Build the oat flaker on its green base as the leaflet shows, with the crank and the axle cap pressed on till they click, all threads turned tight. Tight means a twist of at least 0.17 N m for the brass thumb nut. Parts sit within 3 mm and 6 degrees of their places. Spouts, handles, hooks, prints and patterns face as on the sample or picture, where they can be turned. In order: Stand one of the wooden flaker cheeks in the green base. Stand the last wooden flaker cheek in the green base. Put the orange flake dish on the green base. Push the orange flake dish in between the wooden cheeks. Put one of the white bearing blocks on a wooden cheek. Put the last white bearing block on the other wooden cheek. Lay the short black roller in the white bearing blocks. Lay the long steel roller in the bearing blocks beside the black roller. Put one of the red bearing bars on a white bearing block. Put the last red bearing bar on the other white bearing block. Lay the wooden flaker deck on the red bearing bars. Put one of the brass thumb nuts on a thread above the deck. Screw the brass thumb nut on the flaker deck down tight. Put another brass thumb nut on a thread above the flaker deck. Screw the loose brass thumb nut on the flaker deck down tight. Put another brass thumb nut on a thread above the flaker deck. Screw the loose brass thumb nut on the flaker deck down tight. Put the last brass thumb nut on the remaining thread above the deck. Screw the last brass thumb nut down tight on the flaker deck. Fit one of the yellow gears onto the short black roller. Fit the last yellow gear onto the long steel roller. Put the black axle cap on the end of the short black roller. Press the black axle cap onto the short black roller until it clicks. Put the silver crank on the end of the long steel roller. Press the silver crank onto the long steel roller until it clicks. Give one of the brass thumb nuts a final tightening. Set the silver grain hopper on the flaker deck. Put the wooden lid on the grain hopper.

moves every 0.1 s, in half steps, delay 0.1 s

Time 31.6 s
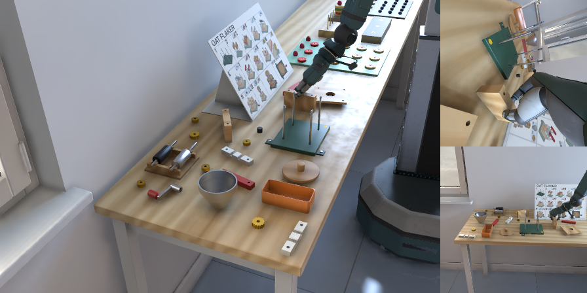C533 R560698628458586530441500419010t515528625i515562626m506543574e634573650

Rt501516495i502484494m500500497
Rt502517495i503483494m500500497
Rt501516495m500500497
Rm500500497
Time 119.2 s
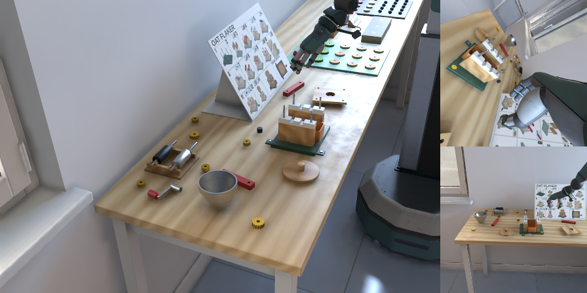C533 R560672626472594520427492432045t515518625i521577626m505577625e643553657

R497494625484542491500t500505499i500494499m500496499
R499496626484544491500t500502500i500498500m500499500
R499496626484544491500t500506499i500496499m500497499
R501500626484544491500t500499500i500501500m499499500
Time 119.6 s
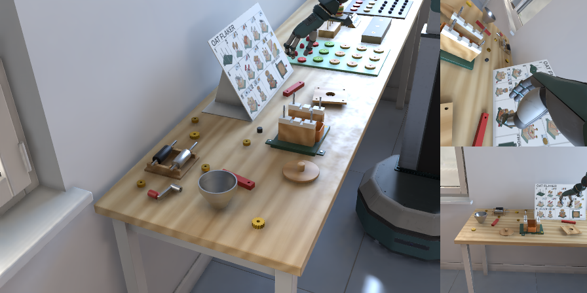C533 R560671652485598514409492460039t515520624i521573625m505575625e643549669

R501504622483544493500
R502512614484542496500
R501524585488530497500
R500530552494516498500
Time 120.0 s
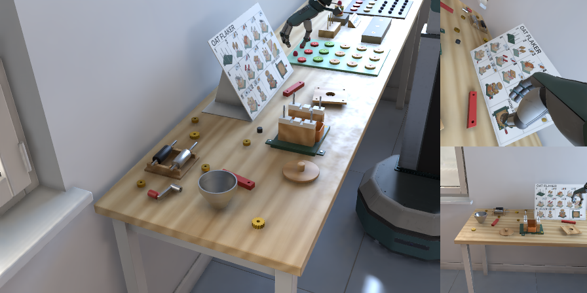C533 R561672677493600505400493492039t515520624i521574625m504574625e643549680

R499520523
R499506508500502500500
hold
hold
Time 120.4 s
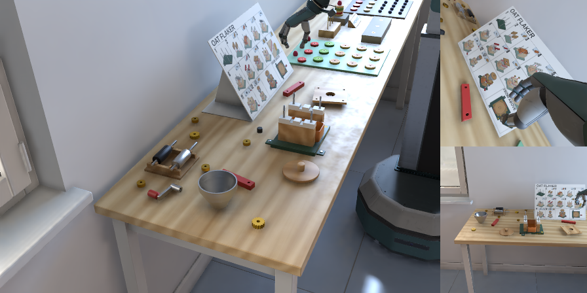C533 R561676683495600503400495500040t515519624i521574625m504574625e641551683

hold
B503500500
B508500500
B515500500
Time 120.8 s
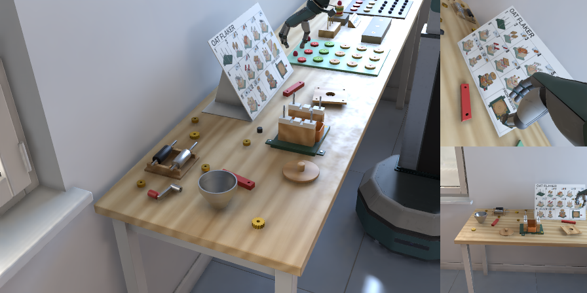C533 R561676683494600503400494501040t515519624i521574625m504574625e640551683

B521500499
B527500499
B533500499
B539500499
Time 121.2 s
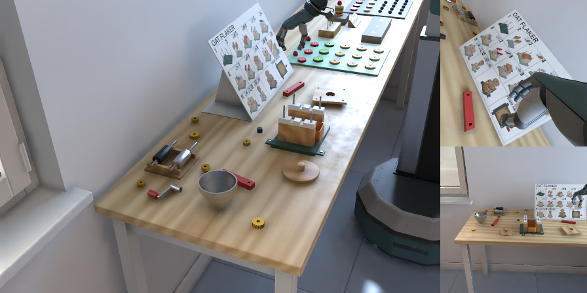C533 R557676676494600503400494501040t515519624i521574625m504574625e637551676

B544500499
B548500499
B553500499
B557500499
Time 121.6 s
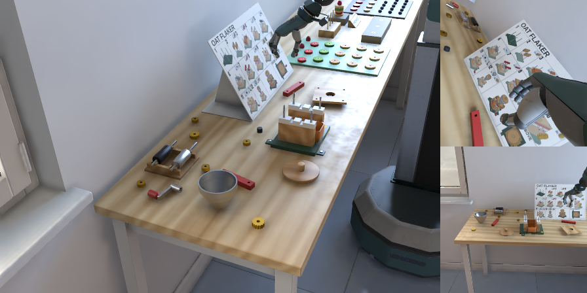C533 R549676659494600503400494501040t515519624i521574625m504574625e628551659

B561500499
B564500498
B567500498
B569500498
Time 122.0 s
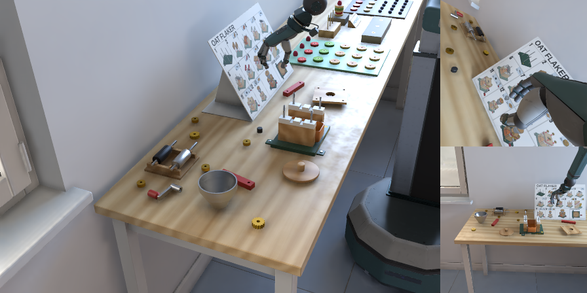C533 R537676637494600503400494501040t515519624i521574625m504574625e617551636

B571500498
B572500498
B573500498
B574500498
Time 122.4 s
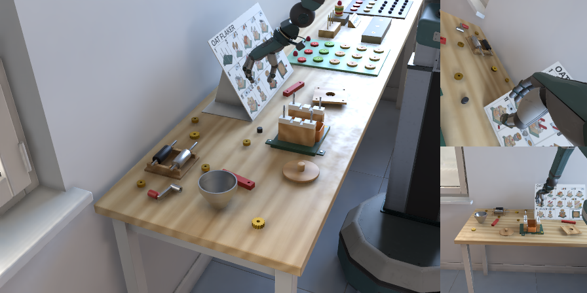C533 R524676610494600503400494502040t515519624i521574625m504574625e603551609

B575500498
B574500498
B572500498
B570500499
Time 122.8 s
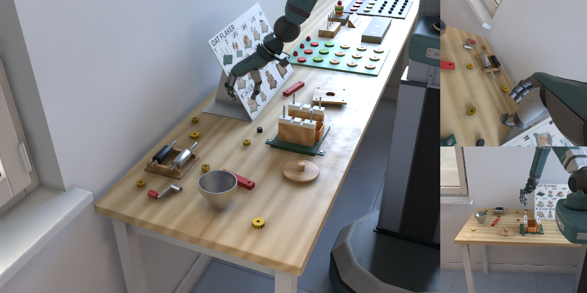C533 R509676582495600503400494502040t515519624i521574625m504574625e588551581

B568500499
B565500498
B562500498
B559500499
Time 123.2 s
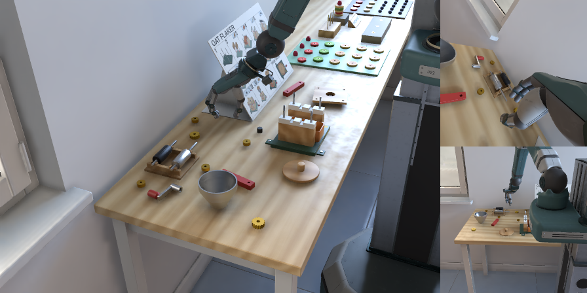C533 R495677557495600503400494503040t515519624i521574625m504574625e575551555

B555500499
B550500499
B545500499
B540500499
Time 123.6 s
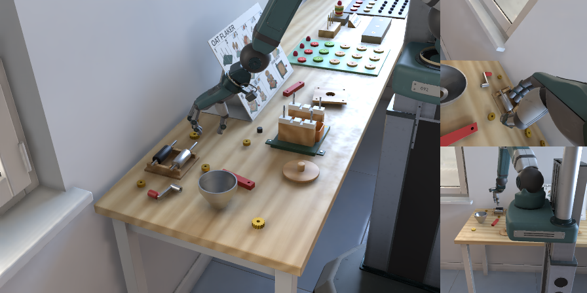C533 R484676536495600503400494503040t515519624i521574625m504574625e563551534

B535500499
B529500499
R502500501 B523500499
B518500500
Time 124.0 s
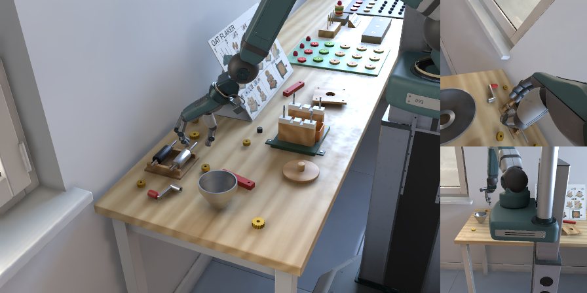C533 R477677522495600503400495503040t515519624i521574625m504574625e556551521

B511500500
B505500500
hold
hold
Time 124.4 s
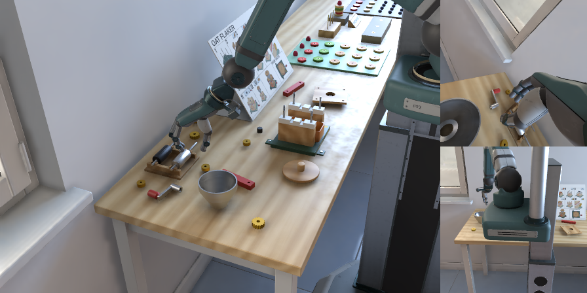C533 R474677518495600503400495503040t515519624i521574625m504574625e554551516

hold
R485512520498506499500
R468524545494514500500
R452536567492522499500
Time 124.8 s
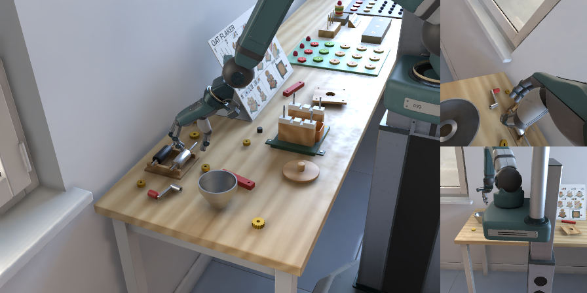C533 R473677520495600503400495505040t515519624i521574625m504574625e553552517

R442542580490526498500
R439546587490528498500
R438546589489528500500
R440546590491526501500
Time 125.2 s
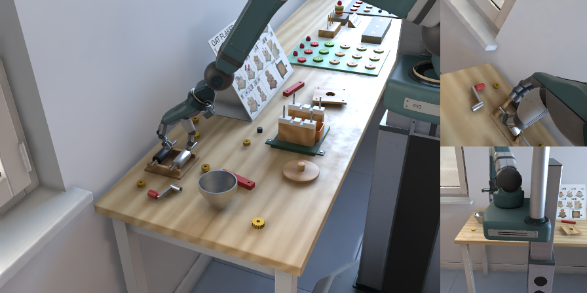C533 R462686535497600496403498523040t515519624i521574625m504574625e546565525

R444544585491524501500
R456536568493520501500
R472524547495512502500
R486510527499506502500
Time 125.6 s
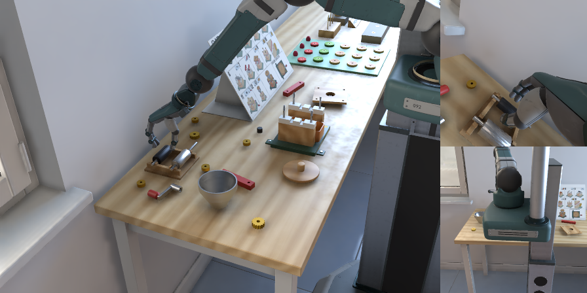C533 R450695552496599489408500540040t515519624i521574625m504574625e541582533

hold
hold
hold
hold
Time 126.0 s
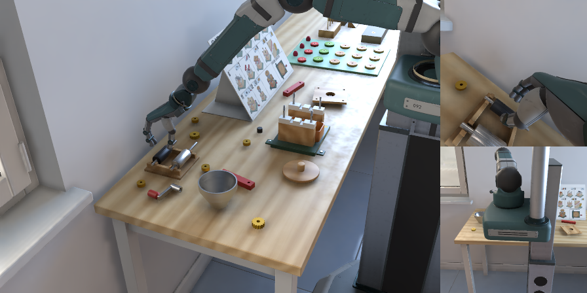C533 R448697555495599489409500542040t515519624i521574625m504574625e541585534

hold
R497506501497500488500
R496514500494500478500
R496528500495498476500
R497538501495498481500
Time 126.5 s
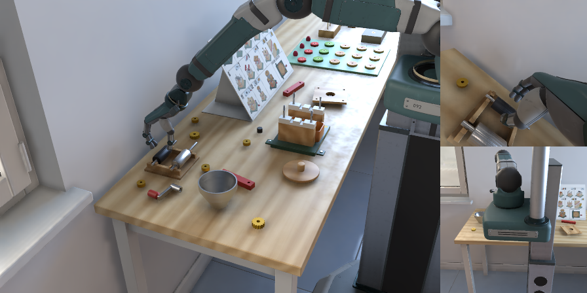C533 R448699555505599486410510542040t515519624i521574625m504574625e540588534

R500534500
R500526500499500497500
R500514500
hold
